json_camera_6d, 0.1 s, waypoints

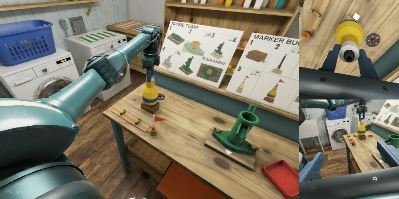R 369 240 157, -63 -44 64, 76 -53 38, 110. L 4 -116 725, 0 76 64, 28 -62 73, 39. Base. Head 36 40. Camera 600, 0 -77 -64
{"right": {"position": [0.369, 0.240, 0.157], "rotation": [-0.168, -0.725, -0.668, 0.759, -0.528, 0.383], "gripper": 0.110}, "left": {"position": [0.004, -0.116, 0.725], "rotation": [-0.960, -0.179, 0.215, 0.280, -0.619, 0.734], "gripper": 0.039}, "base": [0.000, 0.000, 0.000], "head": [0.628, 0.698]}

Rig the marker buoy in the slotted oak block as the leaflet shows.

{"right": {"position": [0.369, 0.241, 0.157], "rotation": [-0.168, -0.725, -0.668, 0.759, -0.528, 0.382], "gripper": 0.110}, "left": {"position": [0.004, -0.116, 0.725], "rotation": [-0.597, -0.514, 0.615, 0.802, -0.386, 0.456], "gripper": 0.000}, "base": [0.000, 0.000, -0.001], "head": [0.621, 0.698]}
